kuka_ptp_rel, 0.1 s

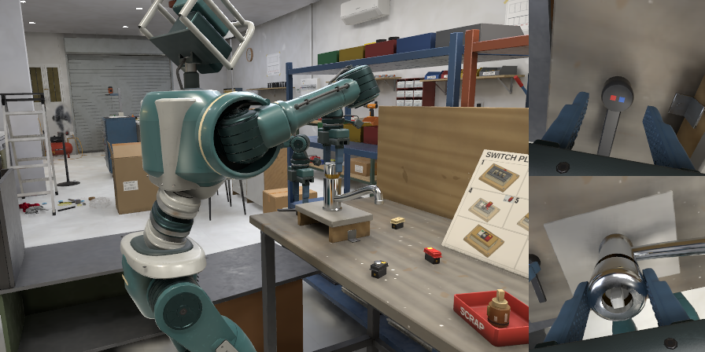R joints 109 6 -105 75 -68 83 -109, 488 21 1007, 0 -1 -100, -10 -99 1, 54. L joints 82 43 -95 89 85 -80 42, 504 223 855, 0 0 -100, -9 -100 0, 58. Torso joints 376. Base. Camera -336 -986 1232, 49 85 -19, 87 -50 -3

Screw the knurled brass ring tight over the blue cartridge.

R: PTP_REL {A1 -0.28, A2 0.02, A3 -0.15, A4 0.15, A5 -0.24, A6 -0.30, A7 0.10}
R: GRIP(44.2)
L: PTP_REL {A1 -0.85, A2 -0.23, A3 -0.16, A4 -0.50, A5 -0.55, A6 0.78, A7 -0.12}
